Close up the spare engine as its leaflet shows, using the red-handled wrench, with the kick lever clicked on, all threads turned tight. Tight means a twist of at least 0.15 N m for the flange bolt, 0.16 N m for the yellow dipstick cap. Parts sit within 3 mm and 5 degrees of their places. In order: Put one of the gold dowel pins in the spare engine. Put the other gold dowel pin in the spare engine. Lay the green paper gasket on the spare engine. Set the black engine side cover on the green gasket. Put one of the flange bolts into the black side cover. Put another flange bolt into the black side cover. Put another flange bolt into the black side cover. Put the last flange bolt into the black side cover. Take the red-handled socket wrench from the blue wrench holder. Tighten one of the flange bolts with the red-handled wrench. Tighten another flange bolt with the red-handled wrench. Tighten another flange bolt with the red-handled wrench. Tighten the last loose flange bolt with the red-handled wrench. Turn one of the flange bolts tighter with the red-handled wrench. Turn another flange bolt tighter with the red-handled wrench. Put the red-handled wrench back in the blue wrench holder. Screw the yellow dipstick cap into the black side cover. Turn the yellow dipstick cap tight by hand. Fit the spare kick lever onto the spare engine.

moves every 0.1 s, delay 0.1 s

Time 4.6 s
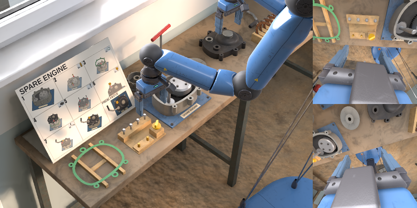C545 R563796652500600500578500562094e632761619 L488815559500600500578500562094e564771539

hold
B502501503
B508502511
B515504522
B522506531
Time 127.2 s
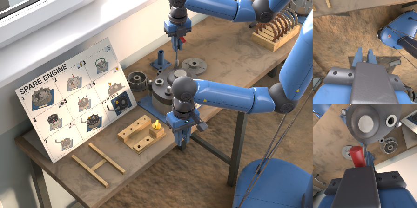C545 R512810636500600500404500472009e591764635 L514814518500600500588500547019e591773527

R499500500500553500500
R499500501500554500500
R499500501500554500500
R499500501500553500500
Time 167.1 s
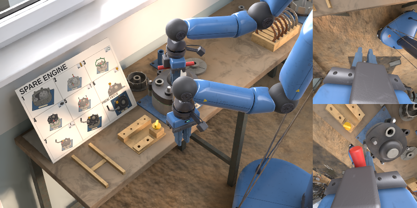C545 R509810587500600500490500599009e584756615 L514814518500600500588500547019e591773527

R500501501500557500500
R500501501500556500500
R500501501500556500500
R500501501500557500500
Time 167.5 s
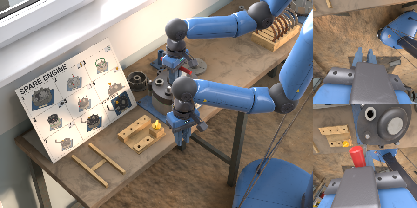C545 R509810587500600500570500572009e584756615 L514814518500600500588500547019e591773527

R501501501500557500500
R501501501500556500500
R501501500501556500500
R501501500501557500500
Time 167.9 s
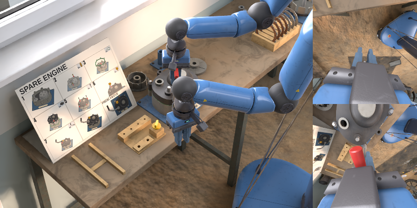C545 R510810587500600499600500493009e584757615 L514814518500600500588500547019e591773527

R500501500501557500500
R500501500500552500500
R500501500500532501500
hold
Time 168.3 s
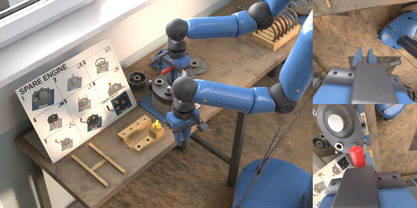C545 R510810587500600500561499420009e584757615 L514814518500600500588500547019e591773527

R499501500500502500500
hold
hold
hold
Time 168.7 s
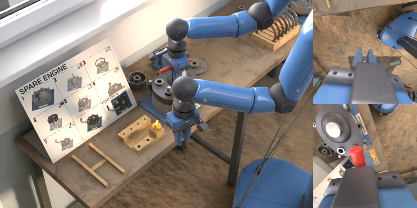C545 R510810587500600500552499415009e584757615 L514814518500600500588500547019e591773527

R500501501
R500498501
R500494500
R500492500501486500500
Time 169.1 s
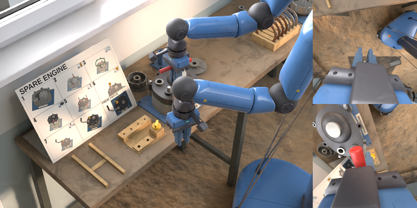C545 R510810587500600499552499415009e585757615 L514814518500600500588500547019e591773527

R499494501501463500500
R499497500500449500500
R500498500499445500500
R500499500499443500500
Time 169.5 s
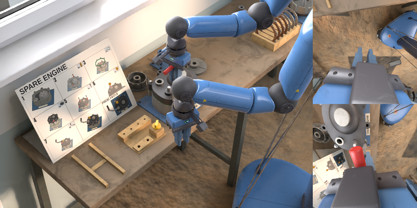C545 R510808587500600500586500448009e584757615 L514814518500600500588500547019e591773527

R499499500500443500500
R499499500500444500500
R500499500500444500500
R500499500500443500500
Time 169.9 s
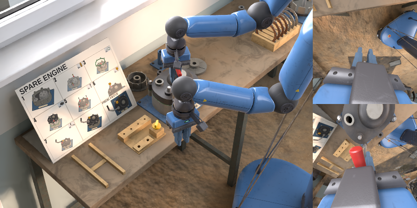C545 R509808587500600500595500532009e584756615 L514814518500600500588500547019e591773527

R500499499500443500500
R500499499500444500500
R500499499500444500500
R500499499500443500500
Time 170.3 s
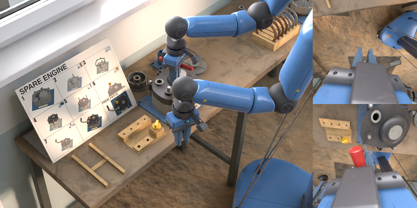C545 R509808587500600500536500593009e584756615 L514814518500600500588500547019e591773527

R501499499500443500500
R501499499500444500500
R501500499500444500500
R501499500500443500500
